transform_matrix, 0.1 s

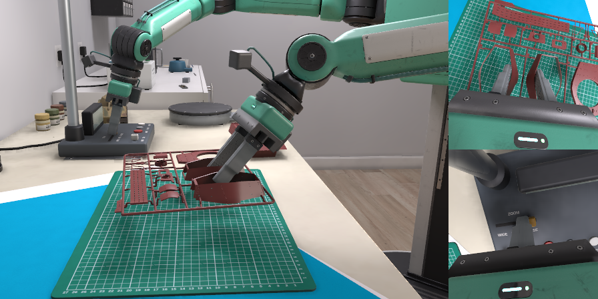R 663 -592 52, 18 -18 -97, -70 -71 0, 0. L 807 -123 84, 51 -39 -76, -60 -80 0, 42. Camera 1283 296 293, -73 -63 -26, -65 76 1
right matrix: 0.685 -0.705 0.185 0.663 -0.681 -0.709 -0.180 -0.592 0.258 -0.003 -0.966 0.052; gripper: 0.000
left matrix: 0.611 -0.601 0.515 0.807 -0.459 -0.799 -0.387 -0.123 0.644 0.000 -0.765 0.084; gripper: 0.042

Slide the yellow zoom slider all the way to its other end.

right matrix: 0.684 -0.706 0.182 0.663 -0.682 -0.708 -0.182 -0.591 0.257 0.000 -0.966 0.061
left matrix: 0.611 -0.601 0.515 0.807 -0.459 -0.799 -0.388 -0.124 0.645 0.000 -0.764 0.072; gripper: 0.037
